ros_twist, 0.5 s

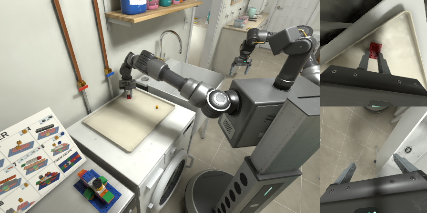R 576 -173 142, 0 0 -100, 0 100 0, 110. L 535 649 23, 0 0 -100, 4 -100 0, 25. Base. Camera -460 598 733, 76 -14 -63, -15 -99 3

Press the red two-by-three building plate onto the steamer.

right_twist: {linear: {x: 0.000, y: 0.000, z: 0.000}, angular: {x: 0.00, y: 0.00, z: 0.00}}
right_gripper: {position: 0.110}
left_twist: {linear: {x: -0.070, y: -0.005, z: 0.096}, angular: {x: 0.00, y: 0.00, z: 0.40}}
left_gripper: {position: 0.000}
cmd_vel: {linear: {x: 0.000, y: 0.000}, angular: {z: 0.000}}
